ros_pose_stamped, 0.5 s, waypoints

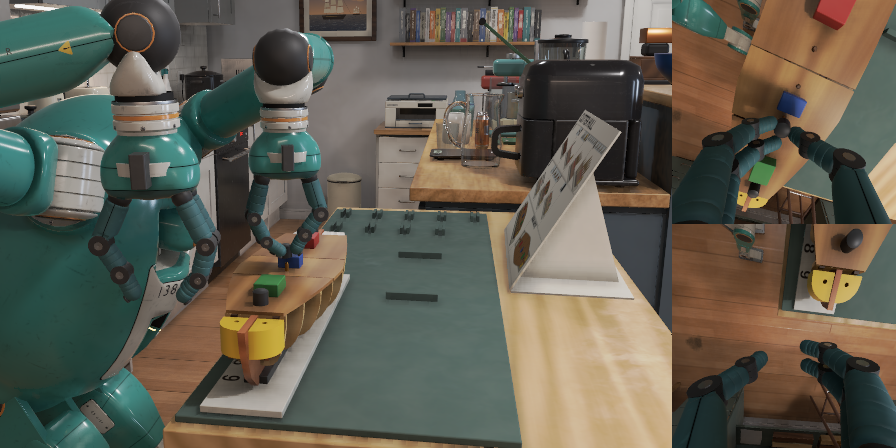R 318 -478 166, 1 1 -100, 98 17 2, 35, tips 0 -27 146, 12 25 146, -12 26 146. L 383 -219 142, 0 0 -100, 95 32 0, 8, tips 0 13 145, 12 -15 147, -12 -10 145. Base. Camera 597 -1119 384, -16 96 -23, 99 16 0
right_pose: {position: {x: 0.3179, y: -0.4778, z: 0.1659}, orientation: {x: 0.643, y: 0.766, z: 0.007, w: 0.003}}
right_gripper: {position: 0.0349}
right_thumb: {thumb_x: 0.0000, thumb_y: -0.0266, thumb_z: 0.1457}
right_index: {index_x: 0.0115, index_y: 0.0251, index_z: 0.1461}
right_middle: {middle_x: -0.0115, middle_y: 0.0257, middle_z: 0.1464}
left_pose: {position: {x: 0.3830, y: -0.2191, z: 0.1415}, orientation: {x: 0.581, y: 0.814, z: -0.002, w: 0.001}}
left_gripper: {position: 0.0084}
left_thumb: {thumb_x: 0.0000, thumb_y: 0.0130, thumb_z: 0.1451}
left_index: {index_x: 0.0115, index_y: -0.0154, index_z: 0.1468}
left_middle: {middle_x: -0.0115, middle_y: -0.0096, middle_z: 0.1449}
base: {forward: 0.0000, left: 0.0000, turn_left: 0.000}

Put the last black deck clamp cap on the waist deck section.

right_pose: {position: {x: 0.3178, y: -0.4779, z: 0.1660}, orientation: {x: 0.643, y: 0.766, z: 0.008, w: 0.003}}
right_gripper: {position: 0.0351}
right_thumb: {thumb_x: 0.0000, thumb_y: -0.0265, thumb_z: 0.1457}
right_index: {index_x: 0.0115, index_y: 0.0252, index_z: 0.1461}
right_middle: {middle_x: -0.0115, middle_y: 0.0258, middle_z: 0.1463}
left_pose: {position: {x: 0.3843, y: -0.2176, z: 0.1387}, orientation: {x: 0.582, y: 0.813, z: -0.001, w: 0.001}}
left_gripper: {position: 0.0000}
left_thumb: {thumb_x: 0.0000, thumb_y: 0.0083, thumb_z: 0.1428}
left_index: {index_x: 0.0115, index_y: -0.0077, index_z: 0.1440}
left_middle: {middle_x: -0.0115, middle_y: -0.0101, middle_z: 0.1448}
